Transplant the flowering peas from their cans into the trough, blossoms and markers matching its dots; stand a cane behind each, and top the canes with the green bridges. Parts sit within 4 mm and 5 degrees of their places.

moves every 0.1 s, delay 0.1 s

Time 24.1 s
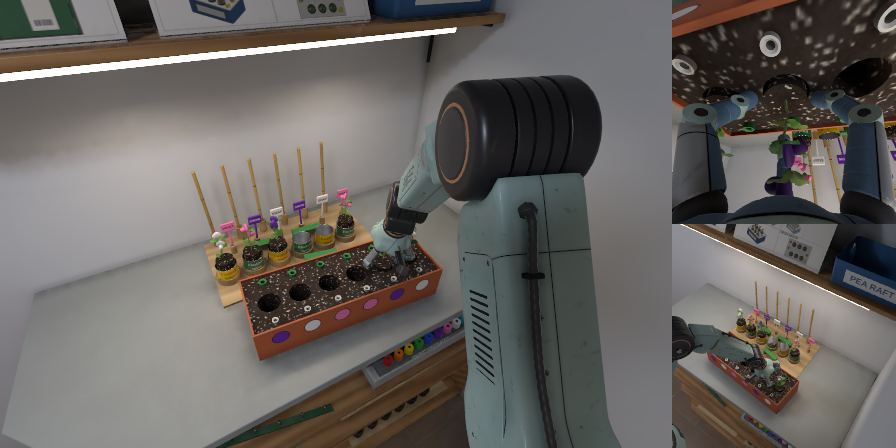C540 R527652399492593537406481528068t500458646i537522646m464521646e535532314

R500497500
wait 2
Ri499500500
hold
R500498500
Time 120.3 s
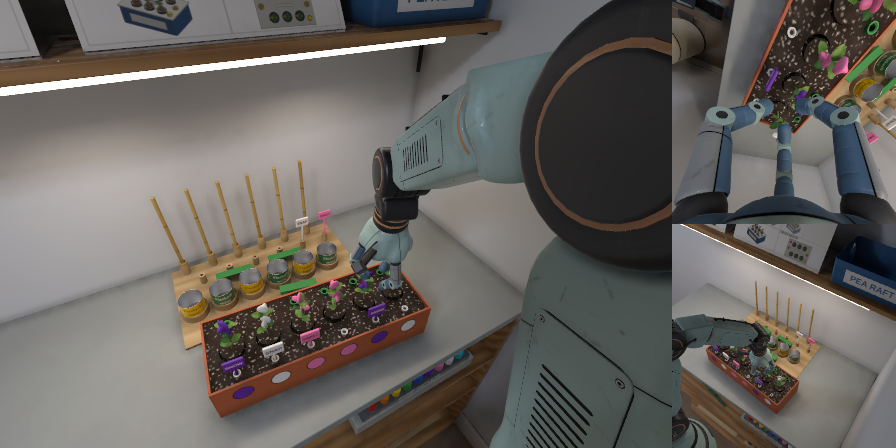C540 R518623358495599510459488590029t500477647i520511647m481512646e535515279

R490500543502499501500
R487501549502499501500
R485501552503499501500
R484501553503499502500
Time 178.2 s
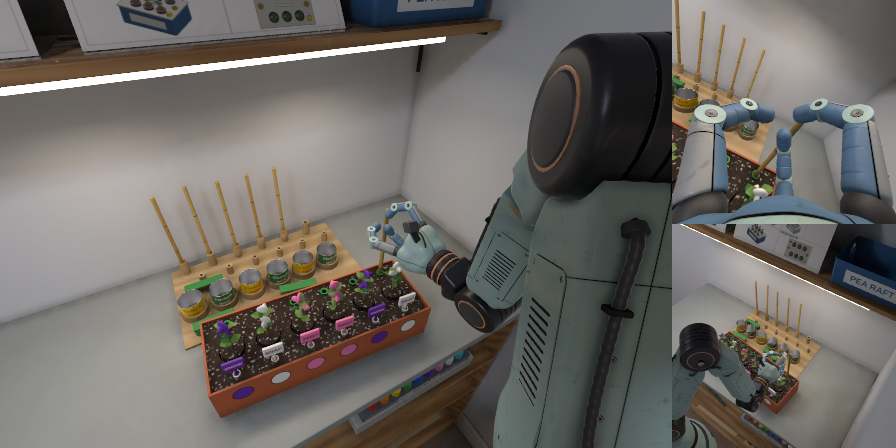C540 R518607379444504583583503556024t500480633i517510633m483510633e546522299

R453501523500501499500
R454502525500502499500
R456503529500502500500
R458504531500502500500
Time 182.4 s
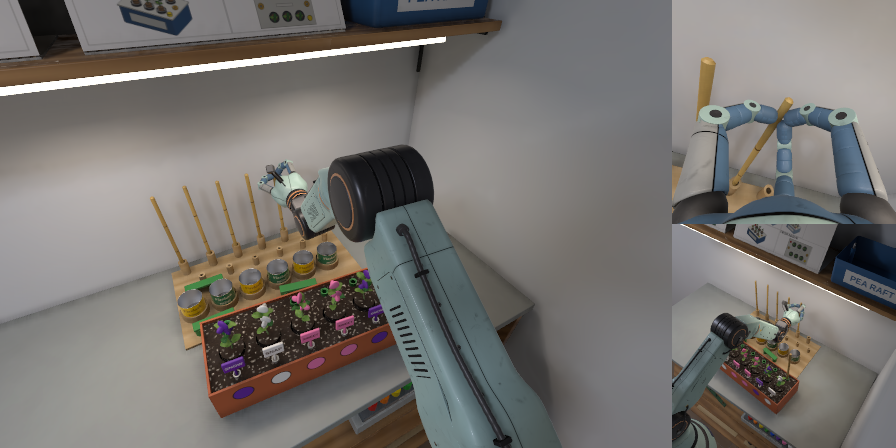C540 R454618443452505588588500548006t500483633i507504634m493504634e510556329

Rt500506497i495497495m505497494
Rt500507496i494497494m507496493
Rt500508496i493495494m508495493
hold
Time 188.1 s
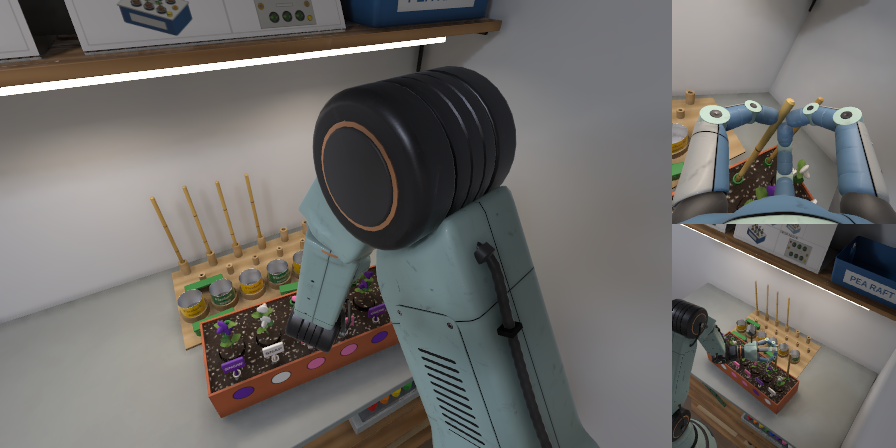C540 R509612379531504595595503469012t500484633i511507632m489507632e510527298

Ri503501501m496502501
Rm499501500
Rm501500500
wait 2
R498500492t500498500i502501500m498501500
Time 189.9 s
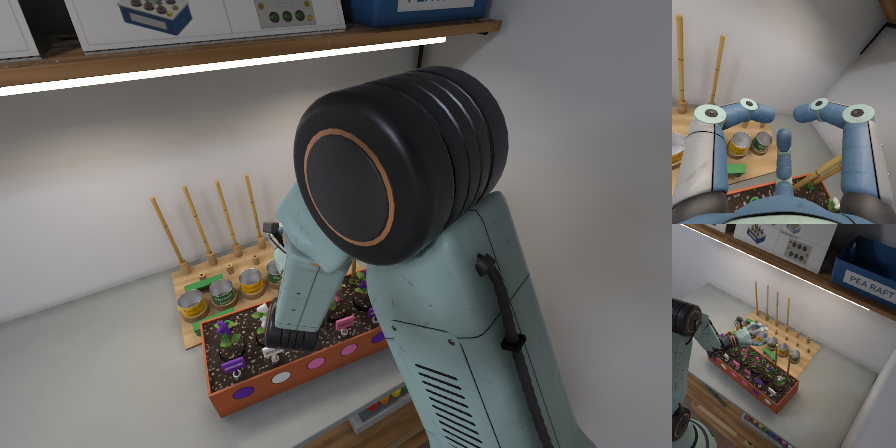C540 R478610381495504600600501505024t500480633i518510633m483510633e507527294

R470507543500487500500
R470508544499486500500
R470508544499486499500
R469507545500486499500
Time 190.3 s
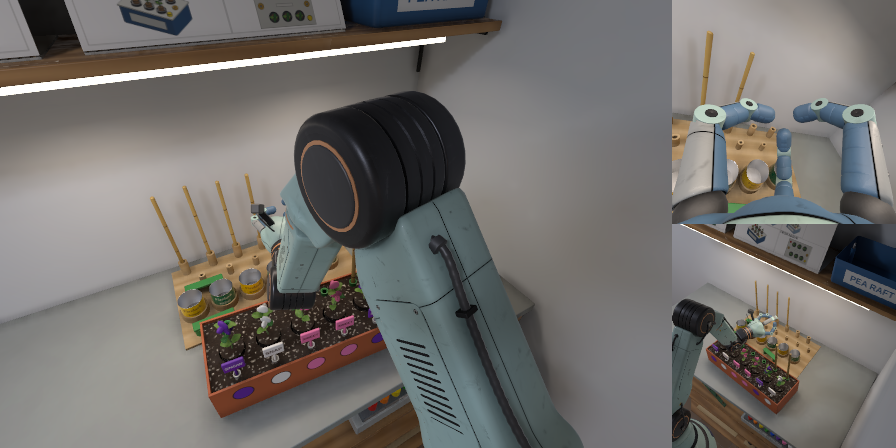C540 R463613400477505597597501523024t500480633i518510633m483510633e506533304

R470507544500487500500
R472507541500487500500
R474506538500488500500
R481505529500491500500
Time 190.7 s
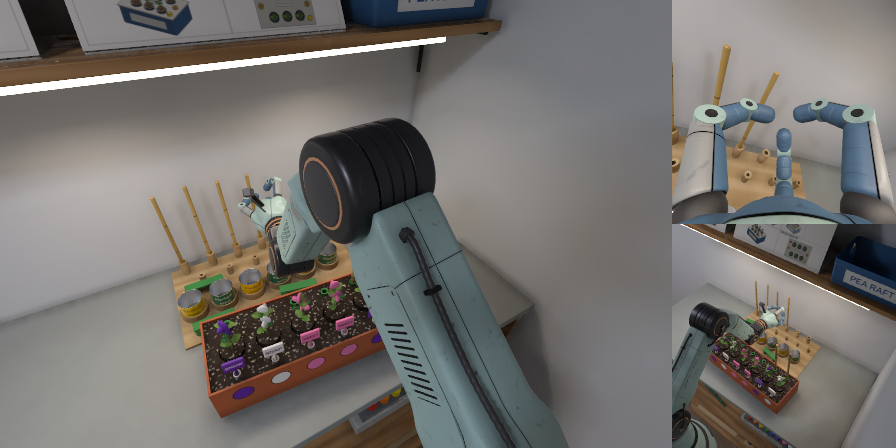C540 R449616418459505591591501541024t500480633i518510633m483510633e505543315

R488503519500494500500
R495501509
R499500503
hold
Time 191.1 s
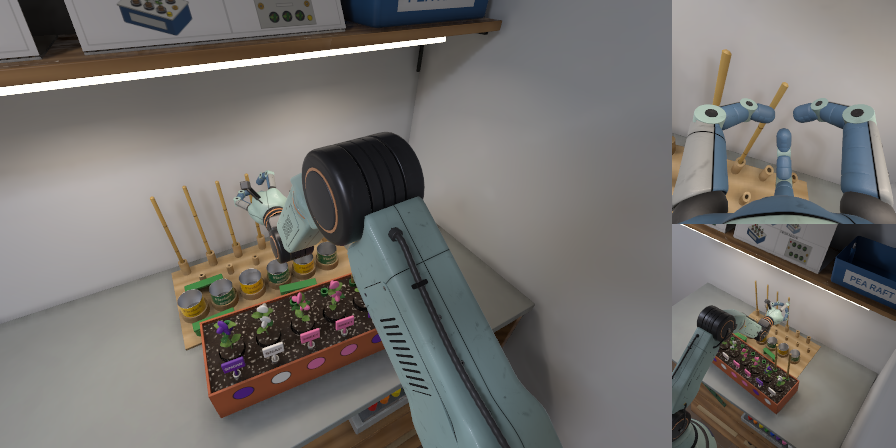C540 R444617424452505588588501548024t500480633i518510633m483510633e504549320

hold
hold
R497501504
R493501509
R490501512
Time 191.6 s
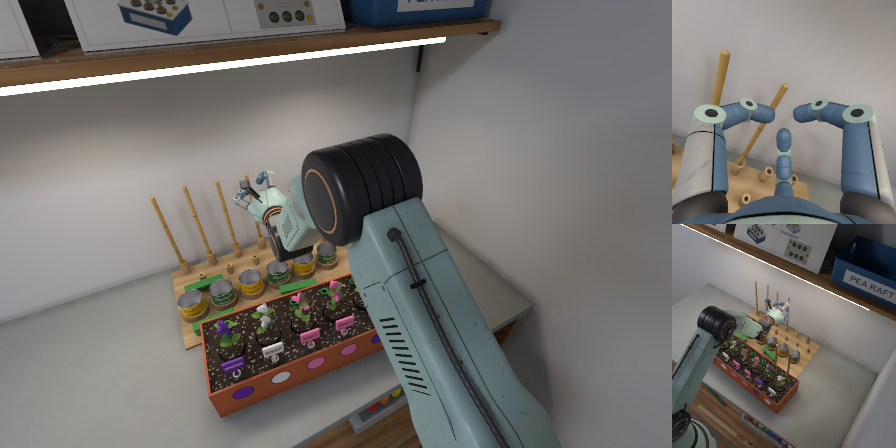C540 R443618426452505588588501548024t500480633i518510633m483510633e504549321

R490501512
R492500512
R494501512
R494500512
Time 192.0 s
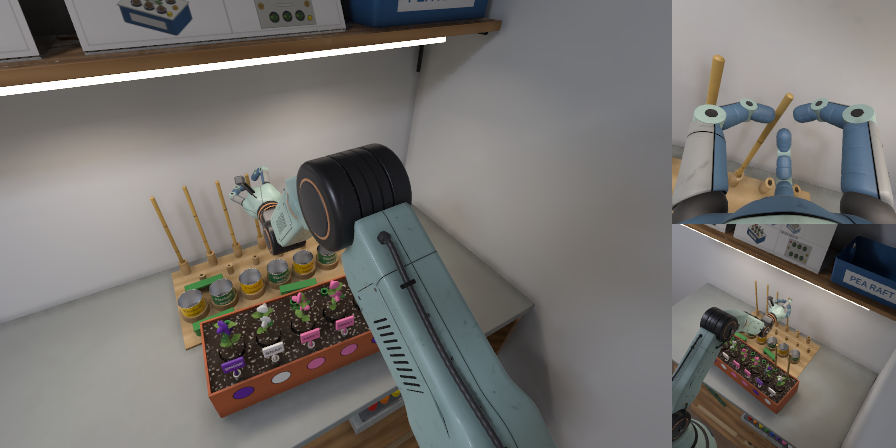C540 R439618431452505588588501548024t500480633i518510633m483510633e502553323

R495501510
R497500505
hold
hold
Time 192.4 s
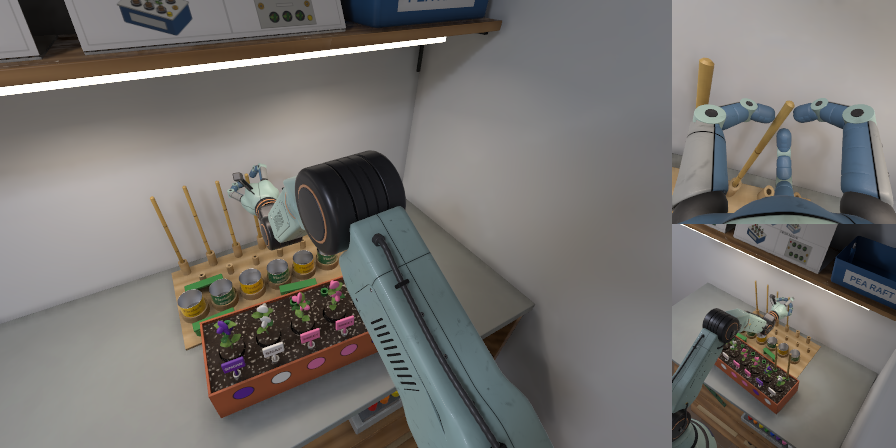C540 R437618434452505588588501548024t500480633i518510633m483510633e501556325

hold
Rt500505500i495497500m504498500
hold
Rt500505500i495497500m504498500
Rt500504500i495497499m504497500
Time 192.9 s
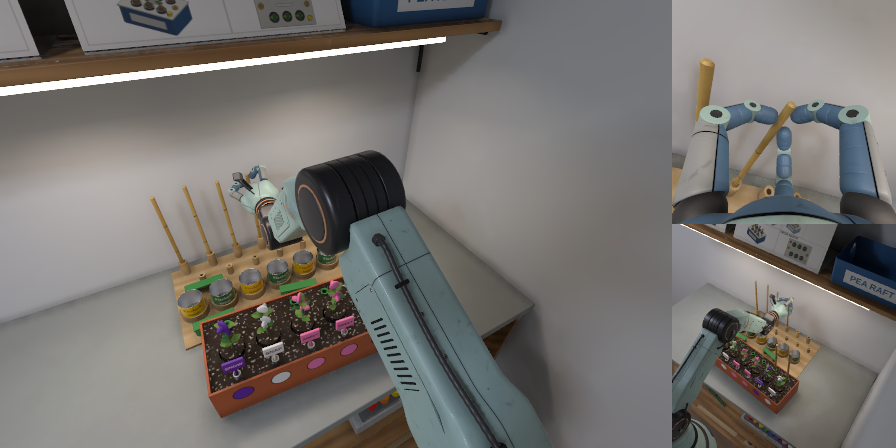C540 R437618434452505588588501548016t500484633i514508633m485509633e501556325

Rt500499500i500500499m504497500
Rm504497500
Rm505497499
Rm505497499
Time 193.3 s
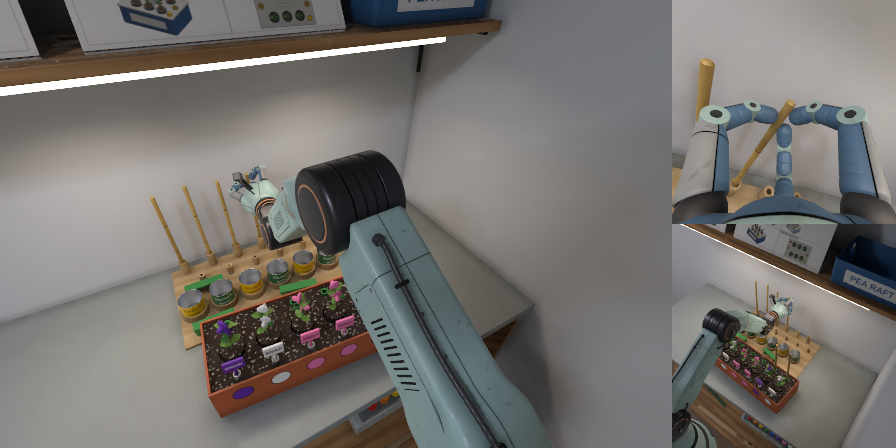C540 R437618434452505588588501548013t500483633i513508632m489506633e501556325

Rm505497499
Rm504497500
Rt500502499i499500500m500499499
Rt500504498i497498498m502498497
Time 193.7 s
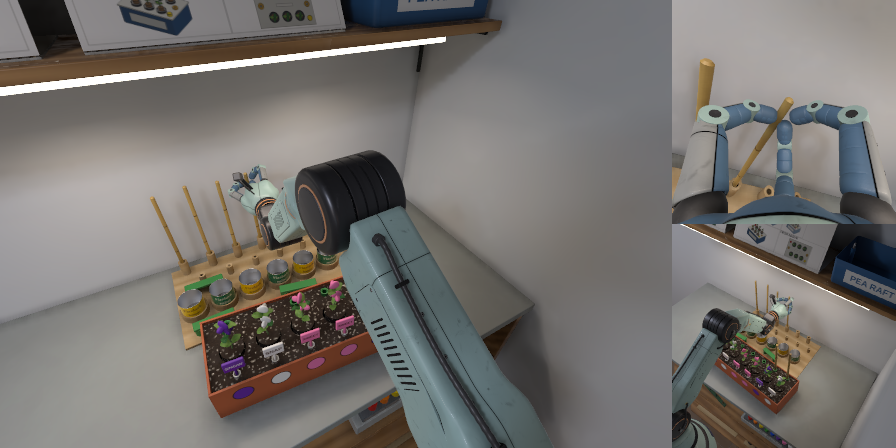C540 R437618434452505588588501548011t500483633i513508632m494505633e501556325

Rt500505497i495497497m503497496
hold
Rm504496497
Rt500504498m504495496
Ri498498499m504495496
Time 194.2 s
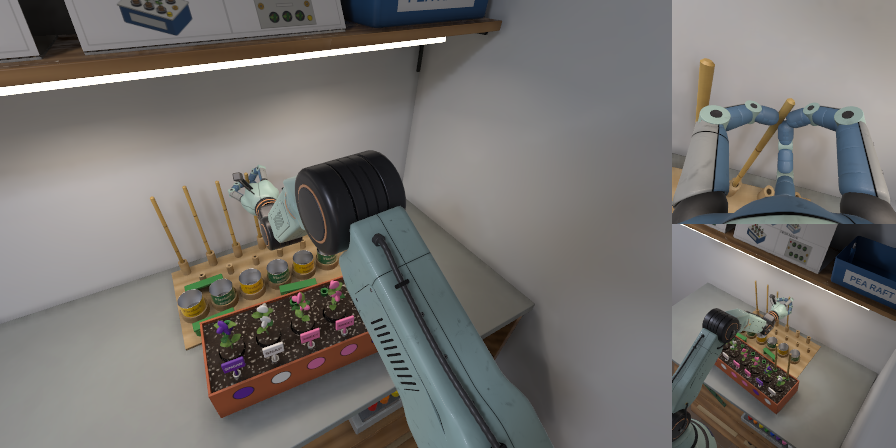C540 R437618434452505588588501548007t500485632i509506630m494506632e501556325

R500499500t500505497i497497498m505494495
R502494501
R504488502
R504480502
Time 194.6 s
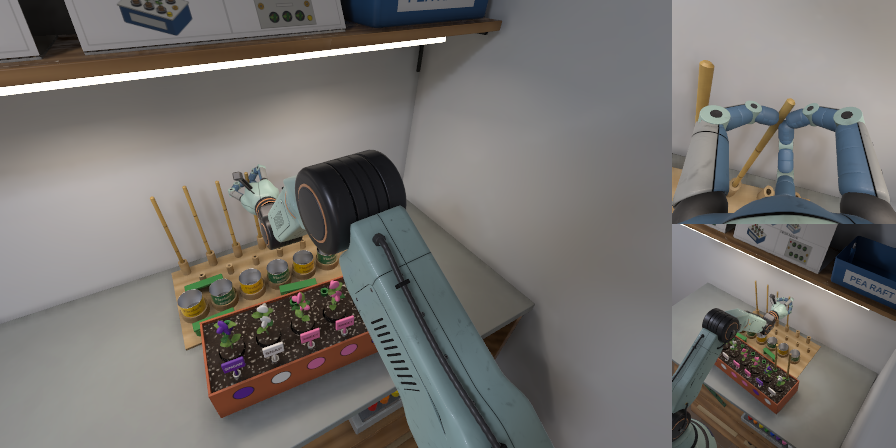C540 R438617435452505588588501548006t500485632i509506630m495506632e502555324

R502475501
R501474498500503500500
R503474494500506500500
R511477484500509499500
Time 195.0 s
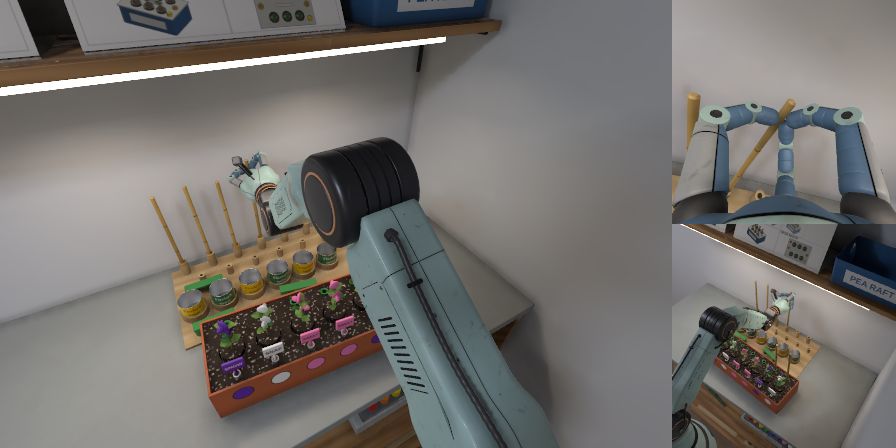C540 R439607435454505589589501546006t500485632i509506630m495506632e504550321

R521482473500511499500
R527486465500511500500
R531489460500511500500i498496498m504493495
R533491459500511500500
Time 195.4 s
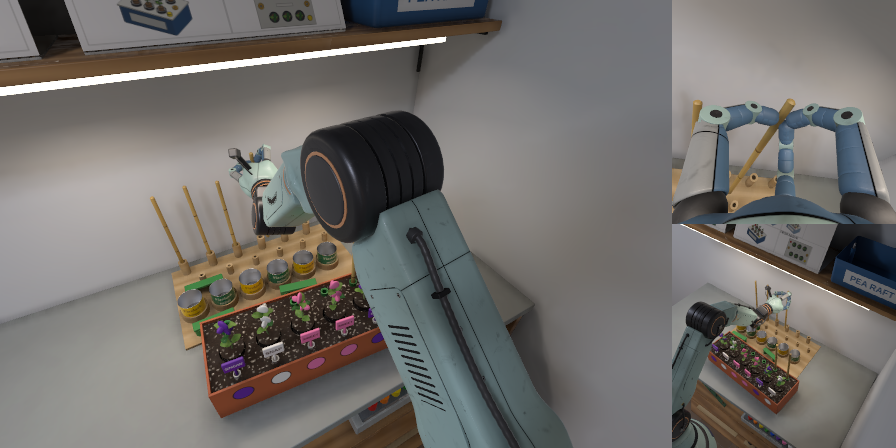C540 R447599425467505594594500533006t500485632i509506630m495506632e506539311

R533492459500512500500
R533493459500513500500
R533493458500514500500
R533493458500514500500
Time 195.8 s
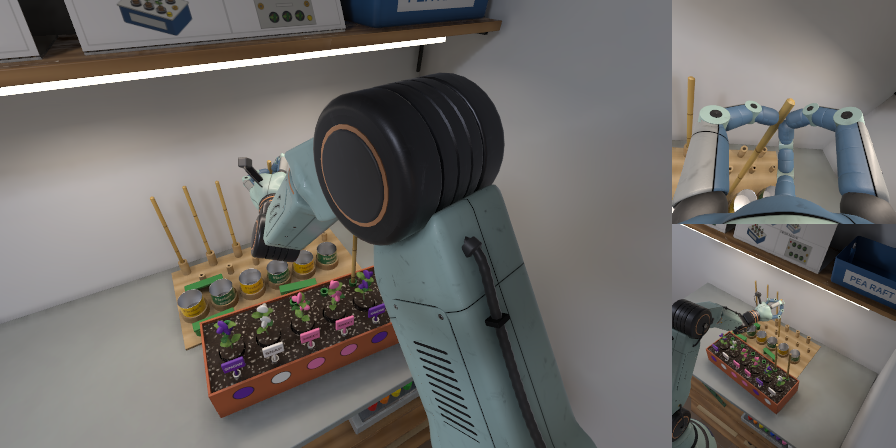C540 R462595407483505598599500517006t500485632i509506630m495506632e510528299

R533493459500514500500
R533493459500514500500
R532494460500513500500
R531494461500512500500
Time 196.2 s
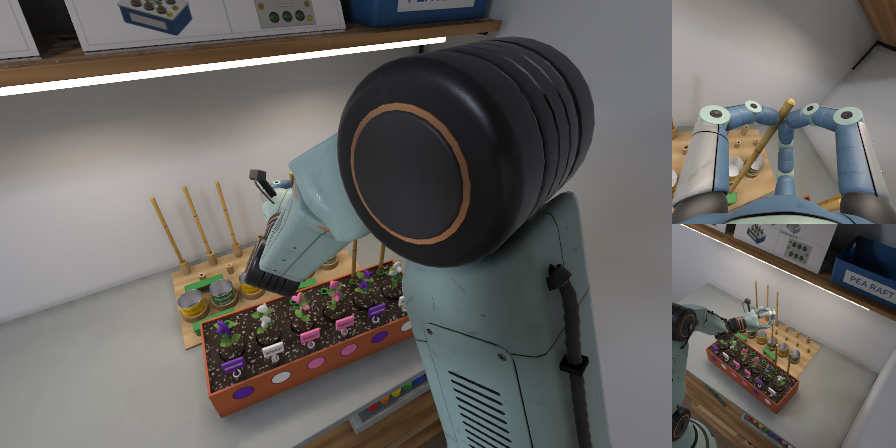C540 R477592389503505600600500497006t500485632i509506630m495506632e515521287

R528494465500512500500
R522495474500509500500
R514497483500506500500i499495498m503493496
R507499492500504500500
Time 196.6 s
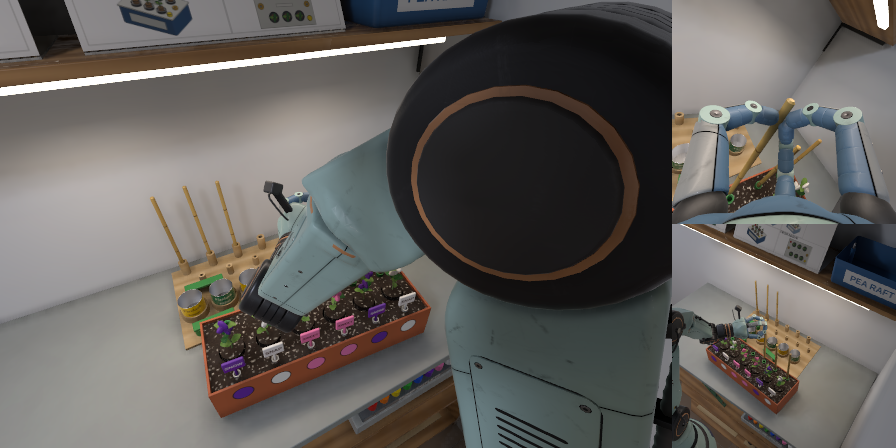C540 R490589374518505598598500482006t500485632i509506630m495506632e520517279

hold
hold
hold
hold
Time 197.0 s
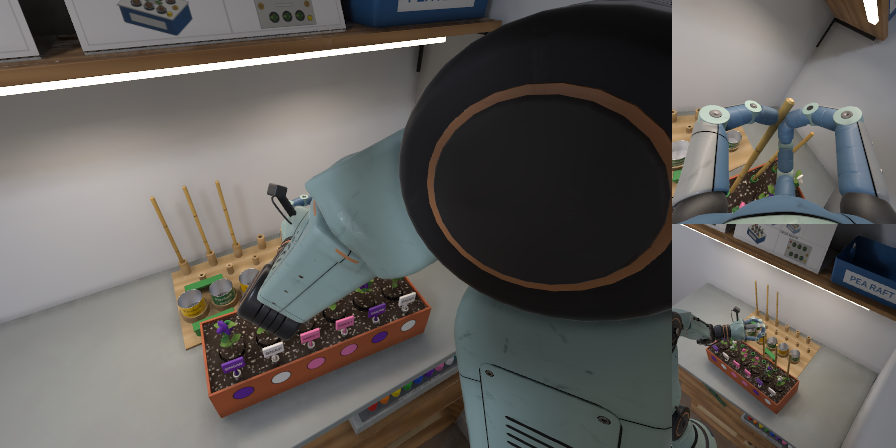C540 R492589372521505598598500479006t500484632i509506630m496505632e521517278

R500506500501500501500
R500512501502500502500
R500514501501500502500
R500514501
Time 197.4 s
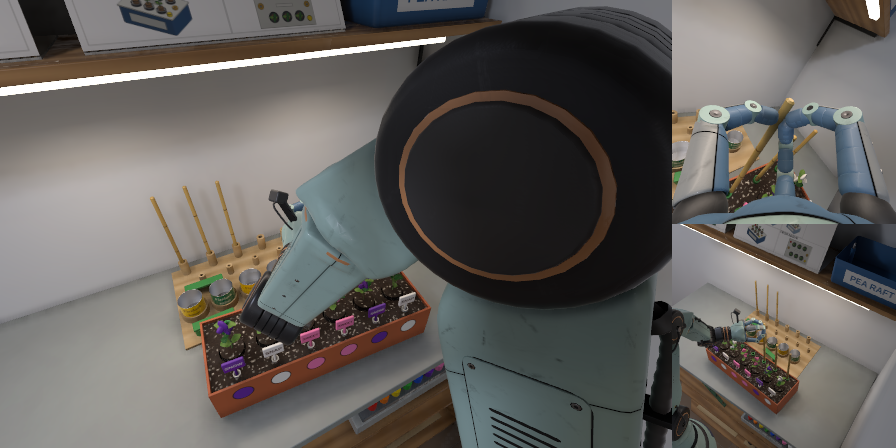C540 R492592372521504598598502479006t500484632i509506630m496505632e518518280

R500514500
R500516500
R500521500
R500526500t500506497m502493496
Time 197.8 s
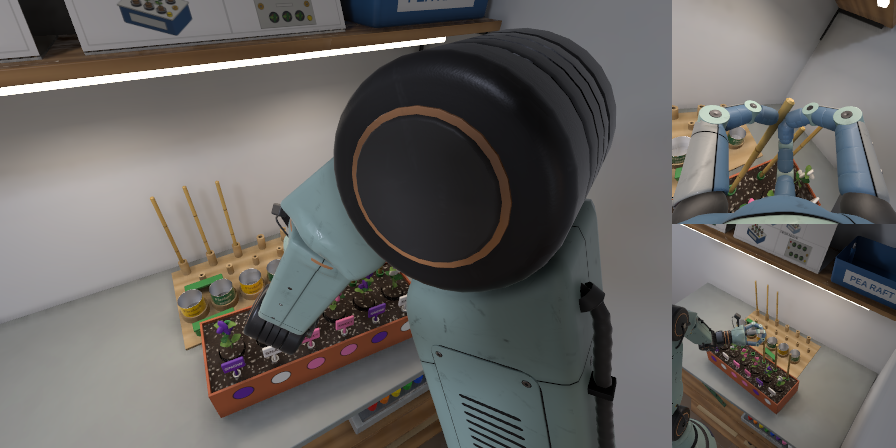C540 R492599372521504598598503479006t500484632i509506630m496505632e514520284

R500526500
R500524500
R500519500
R500513500
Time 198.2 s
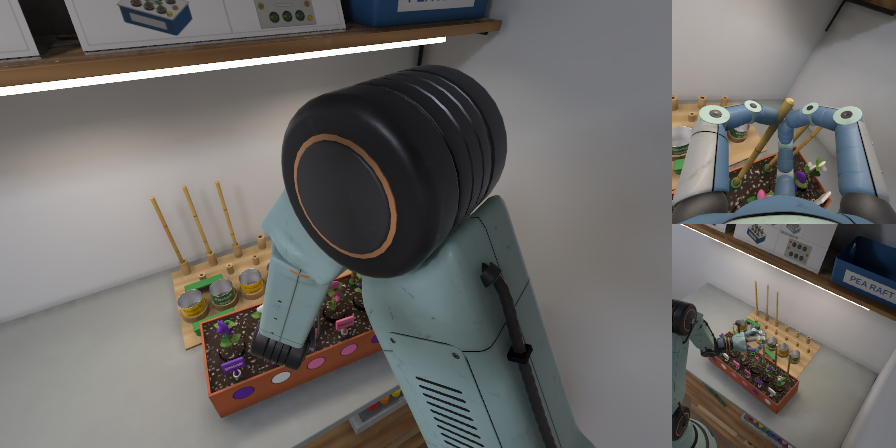C540 R492610372521504598598503479006t500484632i509505630m495505632e506526291

R500506500
hold
R500500500
hold
Rt500505498i500497499m502496498
Rt500502499i500499500m500498499
Rt500499500i501501500m499501500
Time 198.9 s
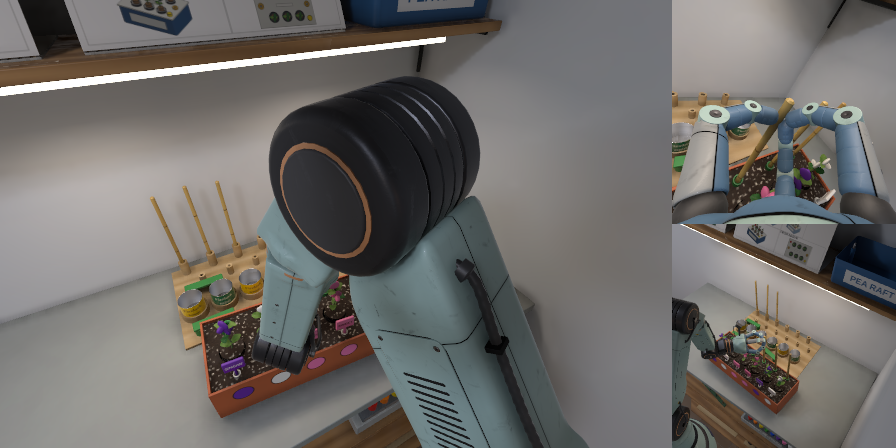C540 R492612372521504598598503479006t500484632i509505630m495505632e504528293

Rt500496500i503502500m497502500
Rt500496500i503502500m497502500
Rm496502500
Rt500501500i502501501m492503500
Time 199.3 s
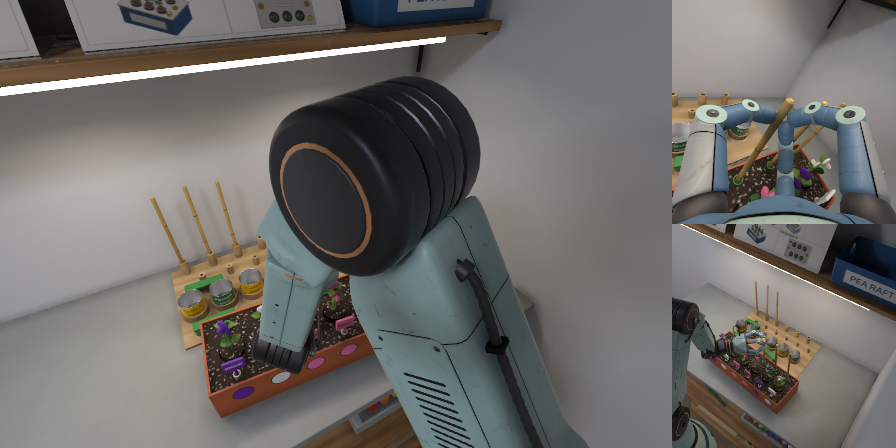C540 R492612372521504598598503479012t500481632i511507630m493507632e504528293

Rt500502500i502501501m493502500
hold
Ri502501501
hold
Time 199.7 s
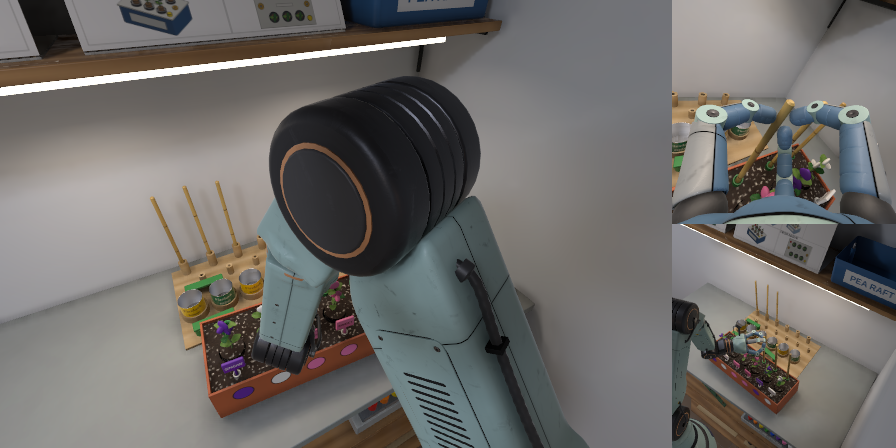C540 R492612372521504598598503479017t500482632i513508631m486509632e504528293

hold
R498500491t500498500i503501501m497501500
R497499483
R496495483500499500500
R494492487500497500500
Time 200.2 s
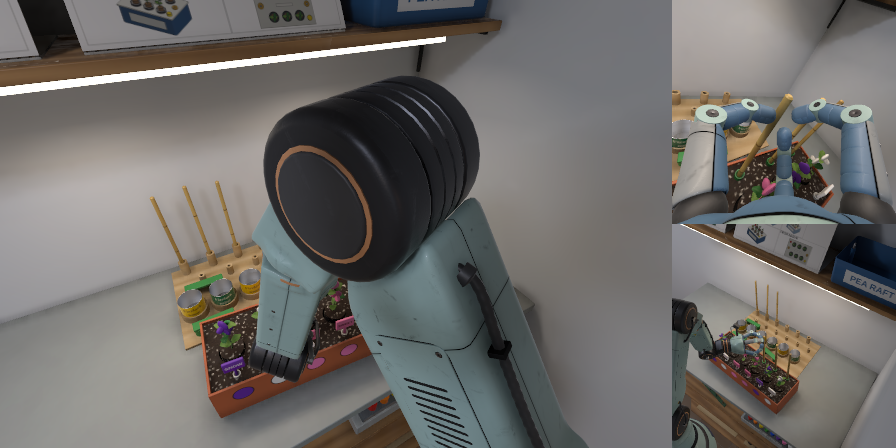C540 R491612369521504598598503479022t500481632i516509632m484510632e503527291

R487489487500495500500
R476488487500492500500
R466493490500489499500
R461499497500487499500
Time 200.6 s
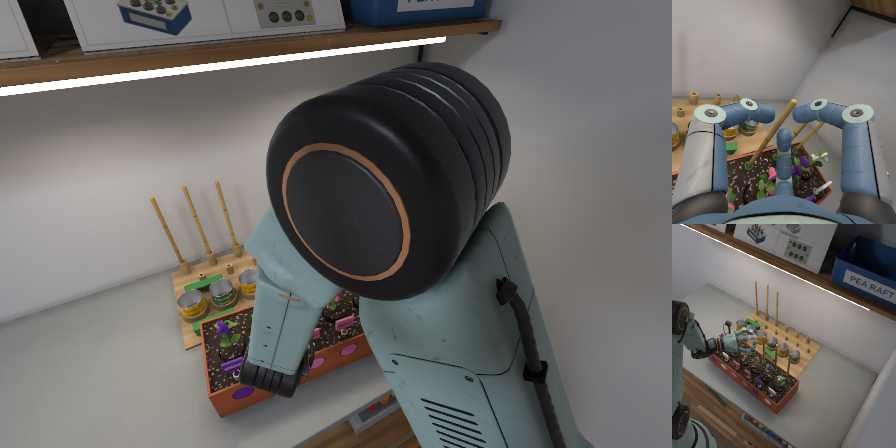C540 R485608363513504599599503487023t500480632i517510633m483510633e505524285

R460504512500487499500
R460506527500487500500
R463507536500488500500
R466507541500489500500
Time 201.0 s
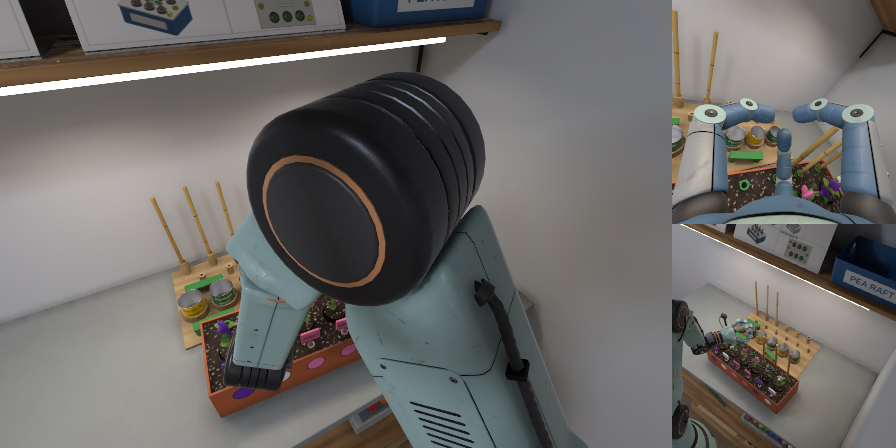C540 R467608367495504600600502505023t500480632i517510633m483510633e502526287

R469507542500489500500
R469507543500489499500
R470507543499489499500
R469508544499488500500
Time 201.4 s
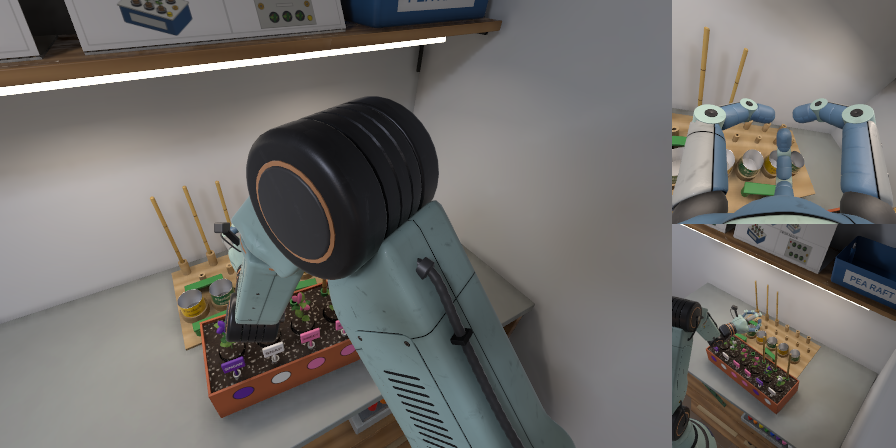C540 R452612384480504598598501520023t500480632i517509633m483510633e499533297

R470508543500488500500
R470508543500488499500
R471507541500488499500
R474506537500490500500
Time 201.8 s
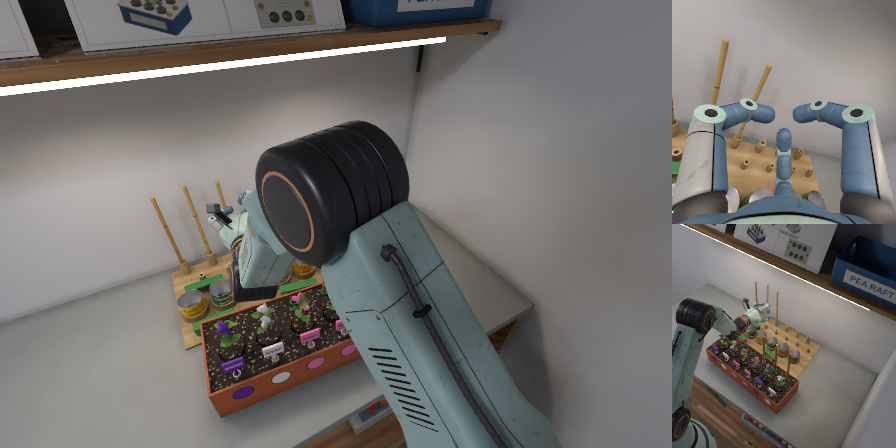C540 R437615403463505593593500537023t500480632i517510633m483510633e497542308

R481505529500492500500
R489503518499495500500
R495501509499497500500
hold
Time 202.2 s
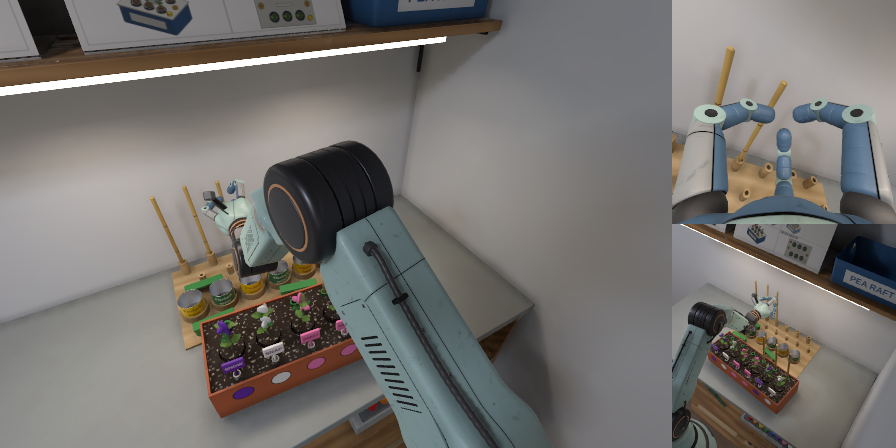C540 R428617415453505588588500547023t500480632i517510633m483510633e496549315

hold
hold
hold
R496501505
R492501509
